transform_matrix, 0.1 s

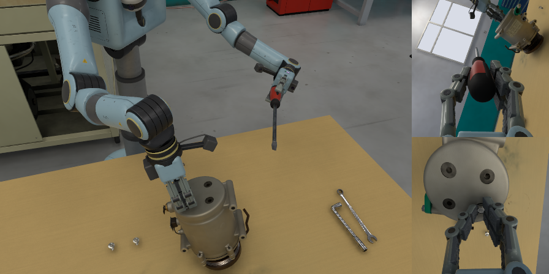R 595 -542 225, 28 4 -96, 67 -73 16, 9. L 638 -84 253, 11 -98 14, -22 -17 -96, 30. Camera 851 -938 824, -35 67 -65, 88 47 1
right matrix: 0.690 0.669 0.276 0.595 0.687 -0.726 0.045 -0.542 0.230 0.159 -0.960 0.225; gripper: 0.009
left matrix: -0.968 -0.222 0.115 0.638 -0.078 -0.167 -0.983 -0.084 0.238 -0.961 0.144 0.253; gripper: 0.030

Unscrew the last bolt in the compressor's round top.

right matrix: 0.240 0.931 0.274 0.595 0.964 -0.261 0.041 -0.542 0.110 0.255 -0.961 0.225; gripper: 0.006
left matrix: -0.968 -0.222 0.115 0.638 -0.078 -0.170 -0.982 -0.083 0.237 -0.960 0.147 0.254; gripper: 0.001
